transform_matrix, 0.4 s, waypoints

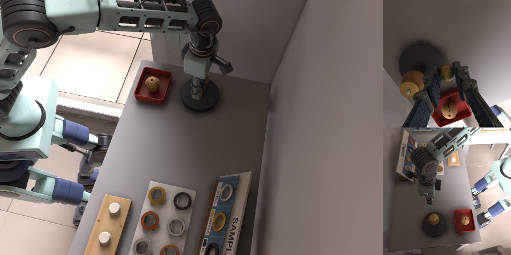R 581 41 171, -1 0 -100, -47 -88 1, 23. Camera 512 -493 952, 5 46 -89, 100 -6 2
matrix: 0.884 -0.467 -0.007 0.581 -0.467 -0.884 -0.003 0.041 -0.005 0.006 -1.000 0.171; gripper: 0.023

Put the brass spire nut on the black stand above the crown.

matrix: 0.986 -0.168 -0.006 0.595 -0.168 -0.986 -0.006 0.117 -0.005 0.007 -1.000 0.225; gripper: 0.000
